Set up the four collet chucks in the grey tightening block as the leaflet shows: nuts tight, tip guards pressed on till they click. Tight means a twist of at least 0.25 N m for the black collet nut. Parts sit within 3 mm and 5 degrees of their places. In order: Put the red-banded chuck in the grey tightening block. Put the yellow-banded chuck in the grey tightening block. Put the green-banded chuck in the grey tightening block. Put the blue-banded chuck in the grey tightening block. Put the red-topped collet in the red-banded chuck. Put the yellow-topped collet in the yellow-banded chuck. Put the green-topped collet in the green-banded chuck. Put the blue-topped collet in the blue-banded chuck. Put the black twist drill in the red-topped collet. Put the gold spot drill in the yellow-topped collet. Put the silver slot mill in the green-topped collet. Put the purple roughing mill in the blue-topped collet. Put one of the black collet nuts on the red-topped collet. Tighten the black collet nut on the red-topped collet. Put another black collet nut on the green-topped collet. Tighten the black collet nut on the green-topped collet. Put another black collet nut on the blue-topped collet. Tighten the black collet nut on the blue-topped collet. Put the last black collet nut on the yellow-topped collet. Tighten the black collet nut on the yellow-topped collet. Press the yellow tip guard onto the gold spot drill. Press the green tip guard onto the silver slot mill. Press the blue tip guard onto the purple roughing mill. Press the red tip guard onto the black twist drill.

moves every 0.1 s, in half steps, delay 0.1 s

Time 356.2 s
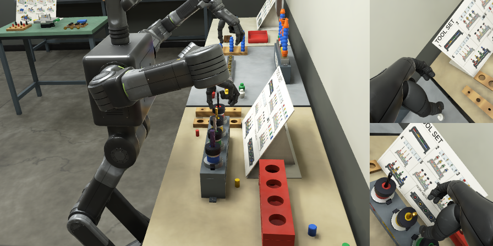C528 R526650569499600500594500533058t514510624i524583626m506583626r490541564l478539558e507586480 L541623673500600500411500546057t515489624i524417626m506417625r490460566l478460559e461618710

R545528442500460500500l501500501
R543530442500460500500
R537530443500460498500
R527532444500462500500
R519530445500462500500
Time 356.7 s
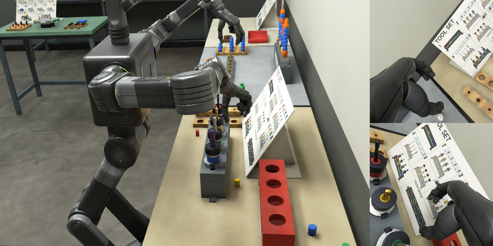C528 R536658555499600500578501563058t514510624i524583626m507583626r490540566l479539559e497595463 L541624673500600500411500546057t515489624i524417626m506417625r490460566l478460559e461618710

R509530446500460500500e464516460
R503530447500460500500e467516466
R497530450500462500500e467516466
R494528454500466500500
R491522461500470498500
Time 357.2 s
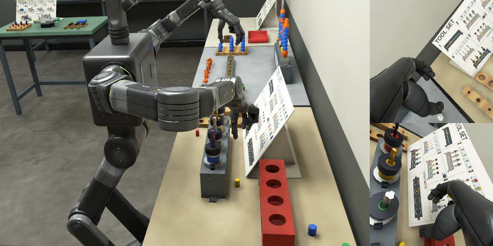C528 R537666542499600499551501586058t514510624i524583626m507583626r490540566l479539559e489600454 L541624673500600500411500546057t515489624i524417626m506417625r490460566l478460559e461618710

R489522465500472498500
R487526463500472500500
R485540460500468502500
R482556454500464502500
R482574458500466500500
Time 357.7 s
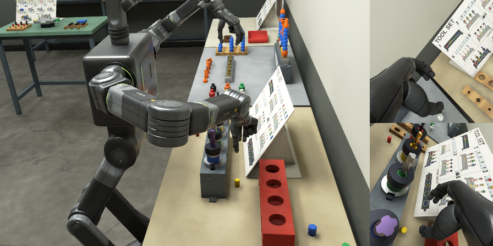C528 R534675533499600499527501596058t514510624i524583626m507583626r490540566l479539559e484608450 L541624673500600500411500546057t515489624i524417626m506417625r490460566l478460559e461618710

R487588465500474500500e493544495
R493588479500484500500e502538502
R497572490
R497548496
R500522498
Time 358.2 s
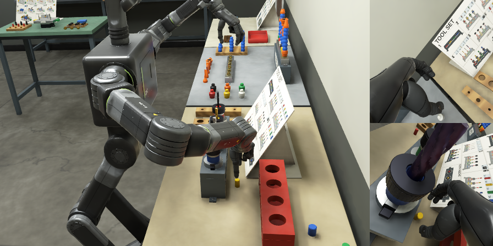C528 R532693528499600499515501599058t514510624i524583626m507583626r490540566l479539559e484617450 L541624673500600500411500546057t515489624i524417626m506417625r490460566l478460559e461618710

hold
hold
hold
R502516498t500506500i500495500m500495500e505500505 Le492492501
R504532497
R502540498i500495500m500494500
